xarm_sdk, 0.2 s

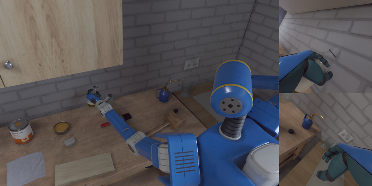R 504 -448 142, 0 0 -100, 100 1 0, 39, tips 15 20 124, 24 74 125, 7 74 125. L 879 318 145, 89 -38 -26, -44 -86 -26, 6, tips 21 -36 122, 25 -69 125, 5 -43 106. Base. Camera -274 547 995, 72 -36 -59, -43 -90 3
right.set_servo_cartesian([503.7, -447.7, 141.6, 179.8, -0.2, 90.4])
right.set_gripper_position(343)
right.move_thumb(15.4, 19.9, 124.4)
right.move_index(24.4, 73.7, 125.5)
right.move_middle(6.8, 73.7, 125.2)
left.set_servo_cartesian([879.5, 318.1, 145.0, -134.9, -68.4, -70.1])
left.set_gripper_position(50)
left.move_thumb(21.4, -35.5, 121.6)
left.move_index(25.0, -68.9, 124.8)
left.move_middle(5.0, -43.5, 105.5)
base.move(0.0, 0.0, 0.0)

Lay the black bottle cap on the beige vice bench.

right.set_servo_cartesian([503.5, -447.9, 141.7, 179.8, -0.2, 90.4])
right.move_thumb(15.2, 19.7, 124.4)
right.move_index(24.3, 74.5, 125.5)
right.move_middle(6.8, 73.8, 125.2)
left.set_servo_cartesian([878.6, 317.0, 141.5, -135.9, -66.2, -69.2])
left.set_gripper_position(0)
left.move_thumb(23.3, -52.9, 116.2)
left.move_index(24.4, -64.2, 124.3)
left.move_middle(5.0, -39.4, 102.1)
